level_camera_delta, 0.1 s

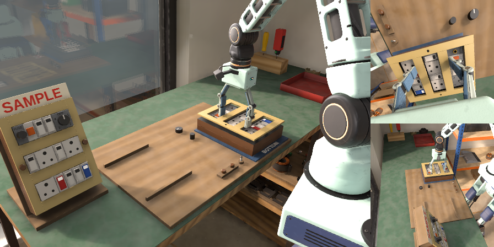R 177 516 978, 0 100 0, -71 0 71, 97. Base. Camera 611, 1 49 87, 100 -2 0

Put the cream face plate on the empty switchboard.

R500505500500500500490 B500500500
